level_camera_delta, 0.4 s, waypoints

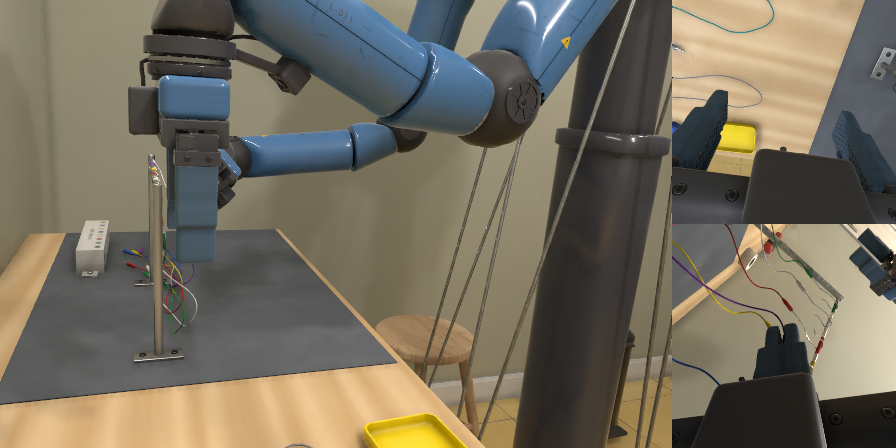R -207 169 791, -14 18 -97, 73 -64 -22, 3. L -115 120 459, 0 100 0, -33 0 94, 94. Base. Camera 319, 1 23 97, 100 -6 0

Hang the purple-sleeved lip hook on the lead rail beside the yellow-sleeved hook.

R495504502507504512497 L500500500 B500500500
